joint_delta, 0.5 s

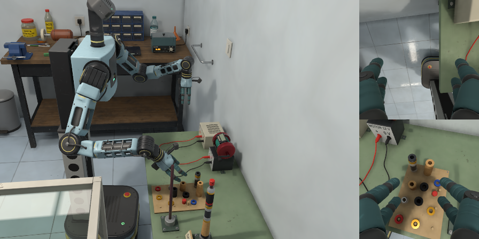R joints -24 30 26 116 57 -66 59, 432 -386 898, 61 24 -76, 36 -93 0, 64, tips 19 -39 131, 19 41 131, -19 41 131, -19 -41 131. L joints 30 24 -18 94 33 -115 110, 496 254 930, 0 0 -100, 0 -100 0, 112, tips 19 66 131, 19 -66 131, -19 -66 131, -19 66 131. Torso joints 760. Base. Camera 356 -1455 1810, 6 85 -52, 100 -4 5

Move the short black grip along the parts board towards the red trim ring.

R528518448378575531333475t500513500i500486500m500486500r500514500 B500500500
